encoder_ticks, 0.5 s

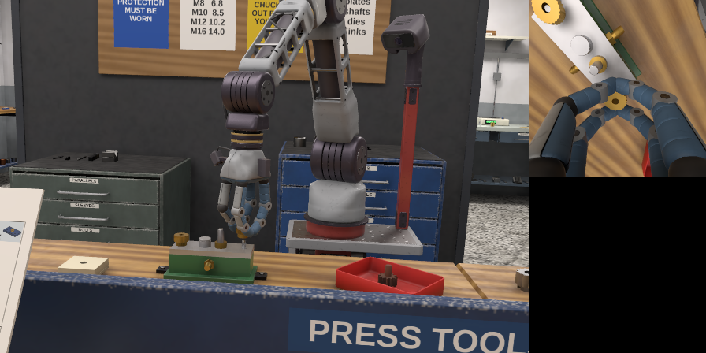R joints 23 21 108 0 50 -167, 770 -196 98, 0 0 -100, -82 58 -1, 0, tips 19 -5 144, 18 1 144, -18 5 145, -18 -7 145. Torso joints 356. Camera 1750 -81 363, -98 -8 -17, -9 100 3
2306,2290,3277,2047,2621,145,0,19,-5,144,18,1,144,-18,5,145,-18,-7,145,356

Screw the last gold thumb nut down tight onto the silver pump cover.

2304,2292,3285,2046,2610,149,0,19,3,140,18,-12,136,-18,-12,136,-18,11,136,356
